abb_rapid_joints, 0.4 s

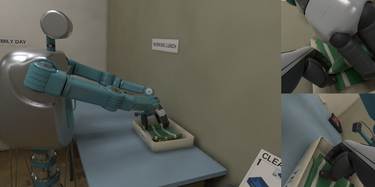R joints 73 -11 -81 27 107 -48 -72, 560 121 33, 12 12 -99, 0 99 12, 31, tips 15 24 124, 21 70 125, 4 70 125. L joints 74 14 -74 39 89 -45 -63, 673 128 35, 28 14 -95, -34 94 4, 32, tips 15 -24 124, 21 -70 126, 4 -71 126. Torso joints 345. Base. Camera 234 -1094 551, 22 94 -24, 97 -22 5
T_ROB_R: MoveAbsJ [73.4,-11.1,-80.6,27.2,107.3,-48.4,-72.0], vmax, fine, tool0;
T_ROB_R: g_MoveTo 31.2;
T_ROB_R: Set_thumb [14.7,23.8,124.3];
T_ROB_R: Set_index [21.1,70.0,125.3];
T_ROB_R: Set_middle [3.9,70.0,125.4];
T_ROB_L: MoveAbsJ [73.7,14.2,-74.5,38.6,89.3,-44.8,-62.8], vmax, fine, tool0;
T_ROB_L: g_MoveTo 31.5;
T_ROB_L: Set_thumb [15.4,-23.9,124.5];
T_ROB_L: Set_index [21.1,-70.1,125.6];
T_ROB_L: Set_middle [3.9,-70.8,125.6];
Set_torso [344.7];
Set_base [0.0,0.0,0.0];

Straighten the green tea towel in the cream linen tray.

T_ROB_R: MoveAbsJ [73.7,-11.9,-80.7,25.6,107.2,-49.1,-72.4], vmax, fine, tool0;
T_ROB_R: g_MoveTo 21.0;
T_ROB_R: Set_thumb [14.7,28.8,124.3];
T_ROB_R: Set_index [21.1,65.0,125.3];
T_ROB_R: Set_middle [3.9,65.0,125.4];
T_ROB_L: MoveAbsJ [73.5,13.9,-74.3,38.3,89.4,-44.6,-63.1], vmax, fine, tool0;
T_ROB_L: g_MoveTo 19.4;
T_ROB_L: Set_thumb [15.4,-29.9,124.5];
T_ROB_L: Set_index [21.1,-64.1,125.6];
T_ROB_L: Set_middle [3.9,-64.8,125.6];
Set_base [0.1,-0.3,0.0];
